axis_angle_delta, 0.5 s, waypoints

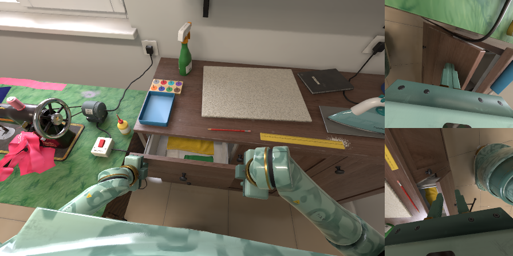R 314 -122 879, 24 0 -97, -97 0 -24, 29. L 358 232 737, 58 -6 -81, 81 2 58, 0. Base. Head 8 56. Camera 126 10 1390, 55 8 -83, 14 -99 0

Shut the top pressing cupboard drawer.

right position: 0.0 0.0 0.0
left position: 3.5 0.0 0.1; rotation: 0.14 -0.99 0.01 2.3
base: 0.0 0.0 0.0
head: 0.1 0.0
